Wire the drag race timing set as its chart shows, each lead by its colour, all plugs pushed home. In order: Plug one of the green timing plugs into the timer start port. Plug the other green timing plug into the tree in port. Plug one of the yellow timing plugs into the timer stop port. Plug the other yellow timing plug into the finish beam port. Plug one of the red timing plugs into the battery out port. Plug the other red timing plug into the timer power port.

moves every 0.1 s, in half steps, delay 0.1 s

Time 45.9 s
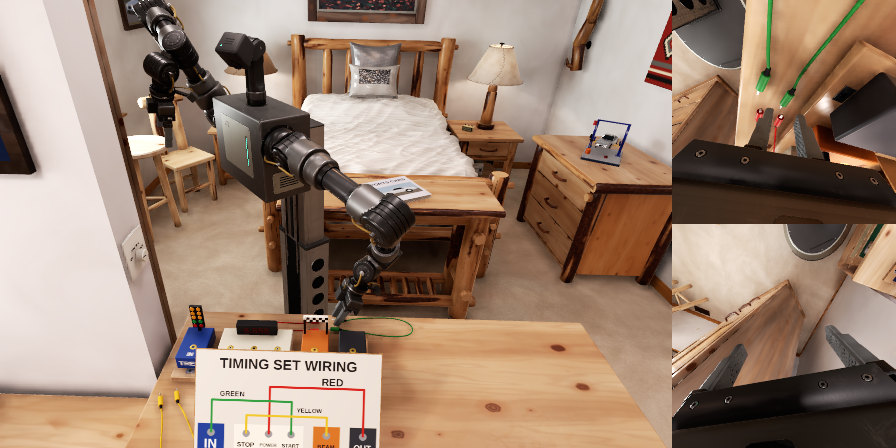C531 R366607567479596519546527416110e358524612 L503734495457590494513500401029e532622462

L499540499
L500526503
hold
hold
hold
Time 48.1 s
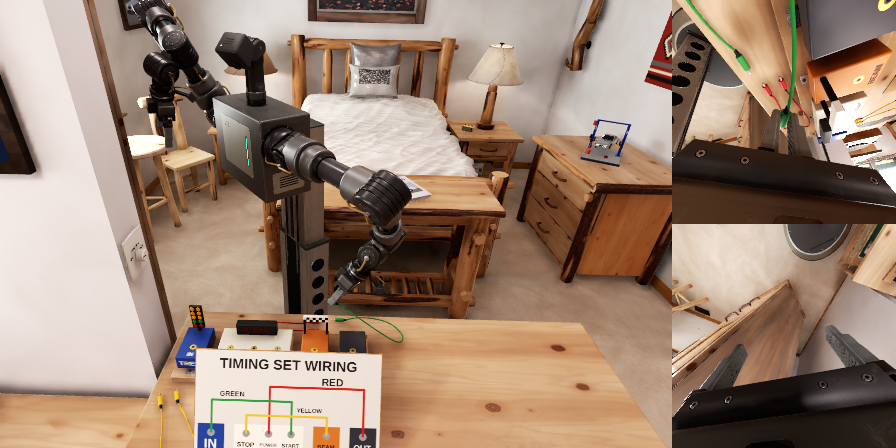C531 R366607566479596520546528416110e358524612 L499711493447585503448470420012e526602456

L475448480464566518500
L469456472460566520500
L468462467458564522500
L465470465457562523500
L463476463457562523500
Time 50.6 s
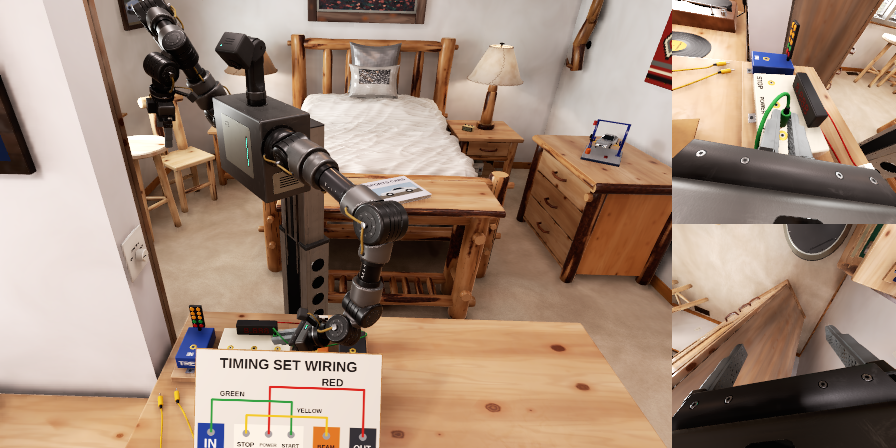C531 R366607566479596519546527416110e358524612 L460715458415544529533500595012e527620458

hold
L501500501
hold
hold
L502504504
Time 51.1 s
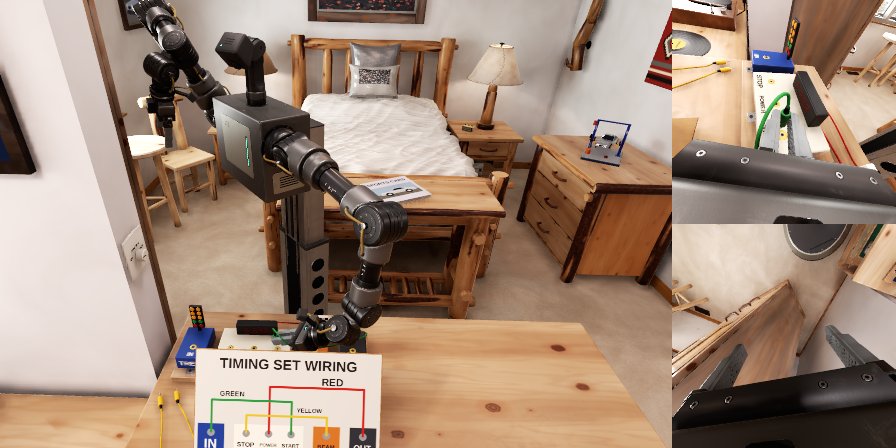C531 R366607566479596519546527416110e358524612 L460716458415544529532500595012e527620458

L503510508
L505516510
L505516507
L502516504
L501514501
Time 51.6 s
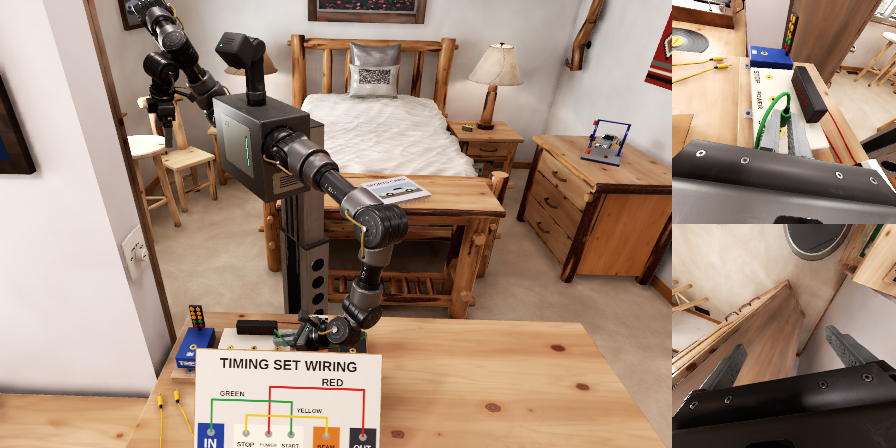C531 R366607566479596519546527416110e358524612 L461718459415544529532500595012e527623458

L500514500
L500512500
L499512501
L500512500
hold
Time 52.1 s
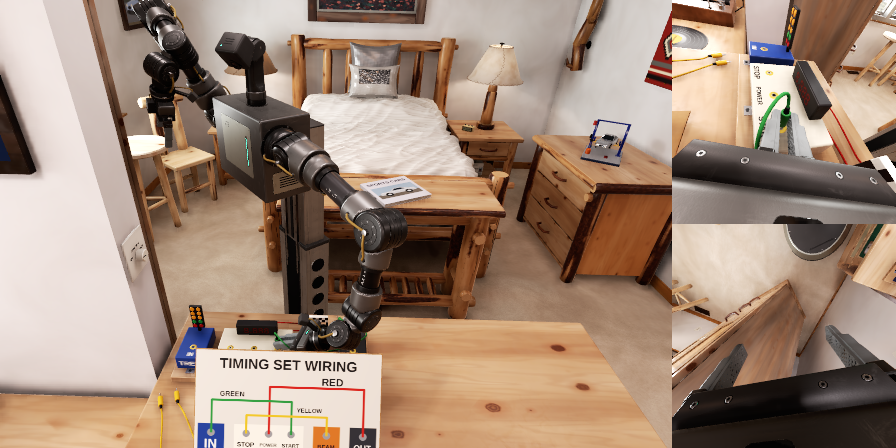C531 R366607567479596519546527416110e358524612 L460721459415544529532500595012e528626459

hold
hold
hold
L501514501
L501520501
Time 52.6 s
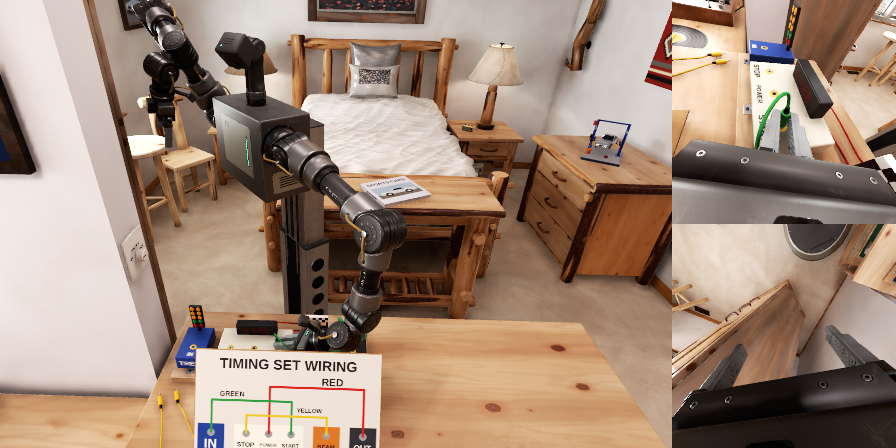C531 R366607567479596519546527416110e358524612 L460722459415543529532500595012e528627460

L501526501
L500530500500500497500
L500526500
L503520500
L503512500
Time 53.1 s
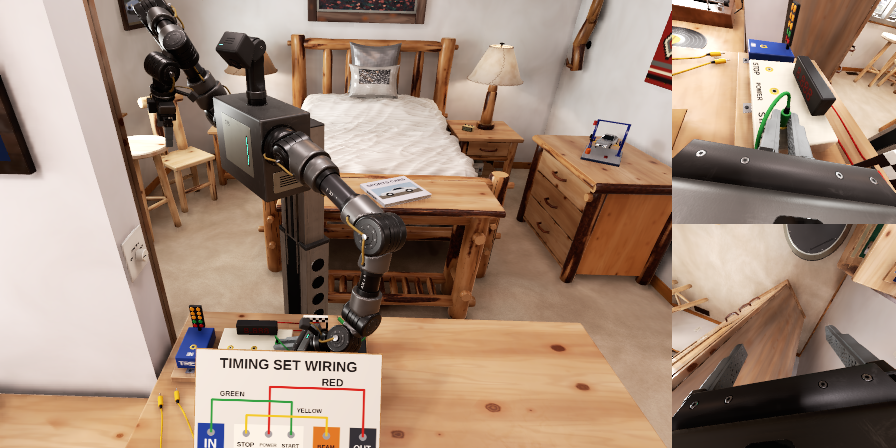C531 R366607567479596519546527416110e358524612 L460724460414542530533501594012e528631461

L503502500
L500498500
hold
hold
hold
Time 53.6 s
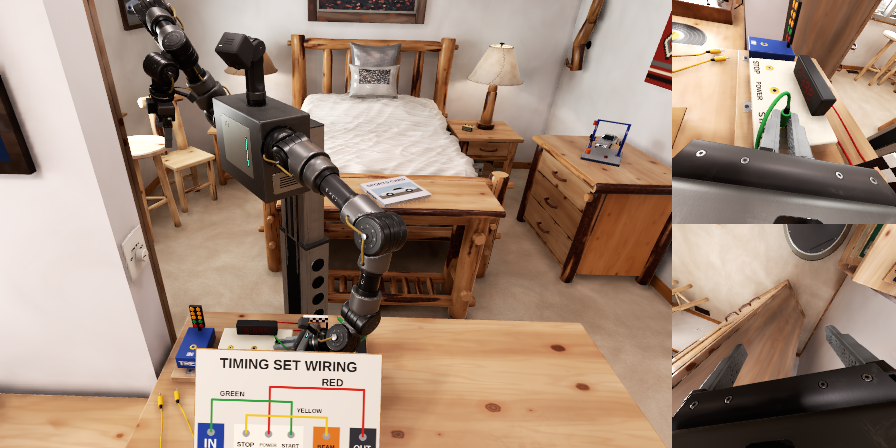C531 R366607566479596520546528416110e358524612 L460724460415544529533500594012e528629460

hold
L503498500500500500518
hold
hold
hold
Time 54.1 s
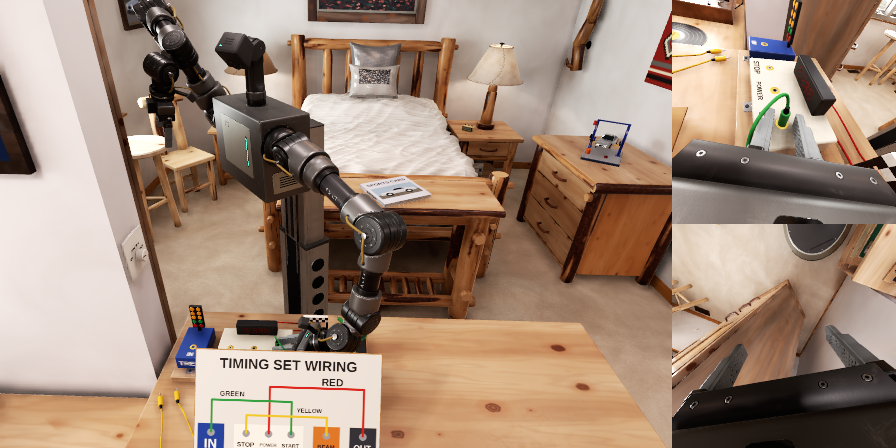C531 R366607566479596519546527416110e358524612 L461724459415544529533500595030e528628460

L507494498
L521480492
L541454488507498495500
L558422488519492488500
L561400493533484479500
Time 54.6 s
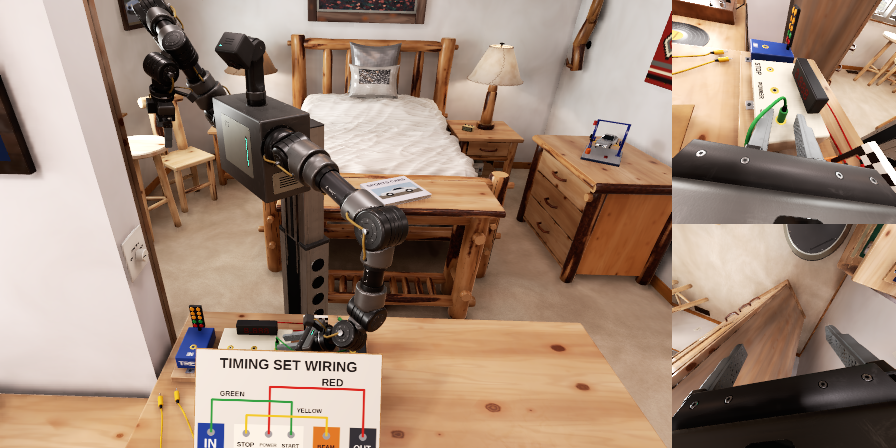C531 R366607566479596520546527416110e358524612 L466719458416545530532497595029e528624459

L550390502544476470500
L537396515552470464500
L529408527555466461500
L534424540555462461500
L542440549555460461500
